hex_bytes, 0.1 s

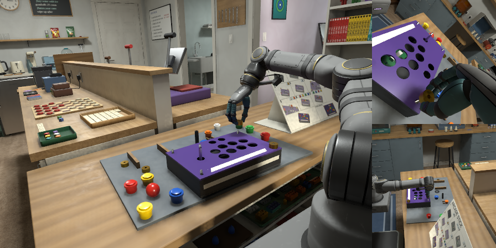R 159 246 752, 0 100 0, -90 0 -43, 19, tips 13 22 104, 20 54 106, 6 53 105. Base. Camera 358, -2 31 95, 100 6 0

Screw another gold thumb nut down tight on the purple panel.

802802850800800800F31800800800800800800800800800800800800
